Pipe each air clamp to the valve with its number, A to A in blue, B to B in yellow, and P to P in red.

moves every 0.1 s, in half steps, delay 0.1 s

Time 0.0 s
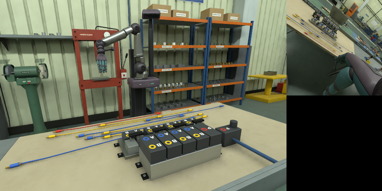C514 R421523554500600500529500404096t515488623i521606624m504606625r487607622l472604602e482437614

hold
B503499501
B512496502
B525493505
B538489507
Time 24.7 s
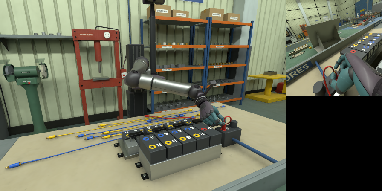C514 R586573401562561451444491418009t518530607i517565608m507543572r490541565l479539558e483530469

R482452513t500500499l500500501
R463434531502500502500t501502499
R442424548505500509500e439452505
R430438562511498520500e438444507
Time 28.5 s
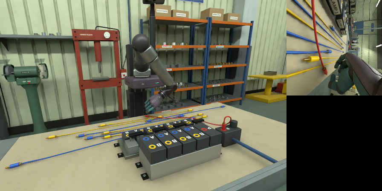C514 R503588485436571528460500408010t518529606i518565608m507543574r490541566l479539560e496482471

R505544507
R501538506
R499530504
R500518502
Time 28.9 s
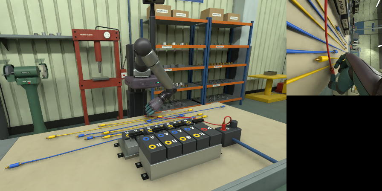C514 R503595485437573527461500408010t518529606i518565608m507543574r490541566l479539560e498487470

hold
R500504502500498498500
hold
hold
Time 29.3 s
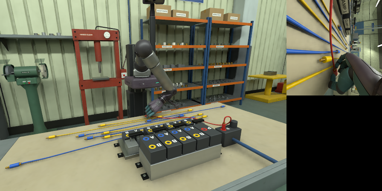C514 R503596485437573526461499408010t518529606i518565607m507543574r490541566l479539560e498488469

Ri500499501
Rt500504500i500496501
hold
Rt500504500i501495500
Ri500501500
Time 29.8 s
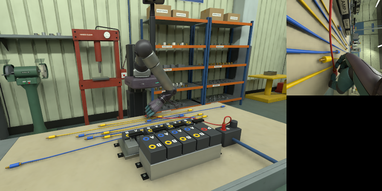C514 R503596485437573526461499408006t518532607i518564608m507543574r490541566l479539560e498488469

Rt500502500i500501500
Rt500498500i500499500
Rt501504497i502491497m500500498r500500498l500500499
Rt500501500i501496501m499500500r500499500l501500500
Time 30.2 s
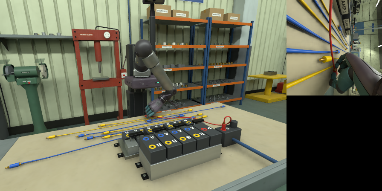C514 R503596485437573526461499408006t518534606i518565607m507543574r490541566l479539560e498488469

Rt500503500i500501500
Rt500503498i501495498r499500500
Rt502516490i503483491m500500497r500500498l500500498
Rt504525482i506474483r500500497
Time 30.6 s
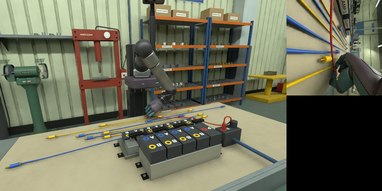C514 R503596485437573526461499408001t518537605i518562606m506543574r490540566l479539559e498488469

Rt504526480i505473480r500500497l500500497
R502504502t504527479i504473480m500500497r500500497
R500504502502500500500m500500497r500500497l501501498
Rt504527478i506472480m500500497r500500497l501501498
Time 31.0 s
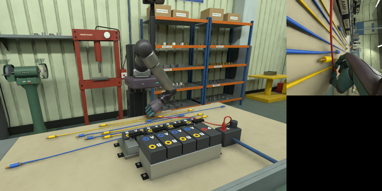C514 R504596485437573526461499408000t518538606i518562606m506543570r490540562l479539556e498487470

R498500502t504527477i506471479m500500497r500500497l500501498
R498496502
R498486502t504528476m500500497r500501497l500500498
R498476502
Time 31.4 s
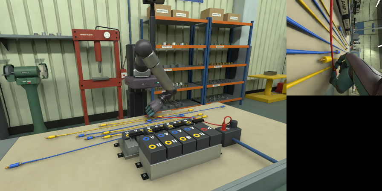C514 R504596485437573526461500408000t519538606i518562607m506543566r490540559l479540554e498487470

R500462498t503527477i506471479m501501497l500501498
R505448493t502523481i505474483r500501498l500501498e481458515
R512436486497502495500t502520485i505477486m500500497r500501497
R517428480490504486500t501516489i503480490m500501497l500501498
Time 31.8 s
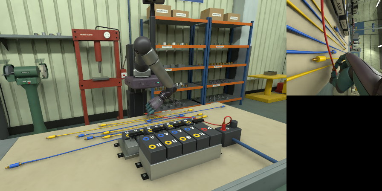C514 R504590484437573526461500408000t519538606i518562608m507544563r490541556l478541551e495480472

R520428477484506475500t501514490i503484491m500501498r499501499
R520432475481506469500m500501500r499502500
R518436475477508466500
R518440475477508464500e440434549
